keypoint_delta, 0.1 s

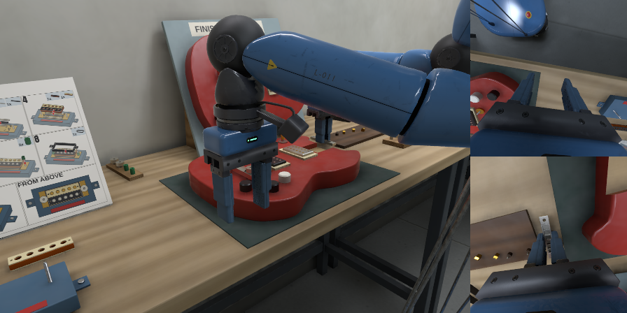R 253 313 973, 0 100 0, -85 0 -53, 14. L 1 240 439, 0 100 0, -81 0 -58, 55. Base. Camera 340, -2 35 94, 100 5 0

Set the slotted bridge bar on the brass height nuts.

R497464495495501498503501503 L500500500 B500500500
